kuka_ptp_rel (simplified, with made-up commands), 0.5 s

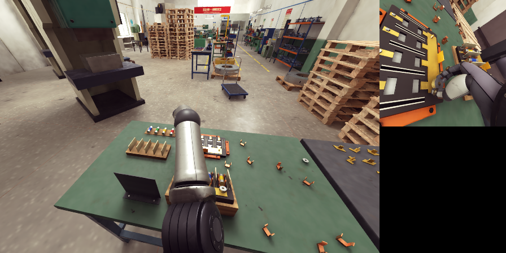R joints 147 68 -44 52 151 91 -23, 148 -618 894, 0 1 -100, -77 64 0, 23, tips 13 20 105, 20 56 107, 5 56 106, -9 37 47. Torso joints 770. Base. Head -80 38. Camera 65 -88 1455, 14 -78 -62, -98 -17 0

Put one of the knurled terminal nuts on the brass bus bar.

PTP_REL {A1 7.40, A2 -11.33, A3 -7.85, A4 23.75, A5 -15.47, A6 -22.16, A7 -17.96}
GRIP(37.0)
SET_thumb({thumb_x -0.3, thumb_y -5.8, thumb_z 0.1})
SET_index({index_x 0.1, index_y 8.9, index_z -1.7})
SET_middle({middle_x 0.0, middle_y 10.0, middle_z -0.8})
SET_ring({ring_x 0.0, ring_y -2.2, ring_z 5.3})
